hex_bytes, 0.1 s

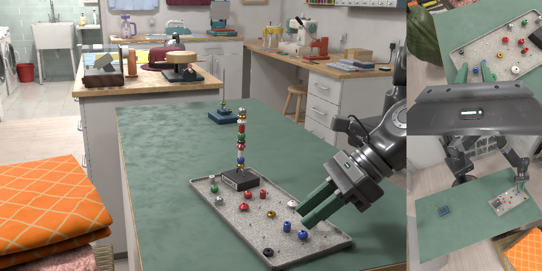R 176 351 578, -71 71 0, 0 0 100, 30. Base. Camera 407, 0 34 94, 100 0 0

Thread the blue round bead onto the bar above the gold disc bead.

80580B807800800800BAA800800800
